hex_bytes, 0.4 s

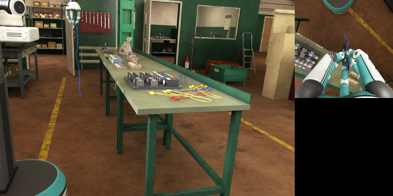R -554 -23 1964, 0 100 0, 4 0 100, 10, tips 0 -7 147, 11 -1 145, 6 15 150, -7 15 150, -11 -2 147. Base. Camera 1259, 1 26 96, 100 -4 0

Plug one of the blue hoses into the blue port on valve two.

7F780D77F800800800FFF800800800800800800800800800800800800800800800800800800
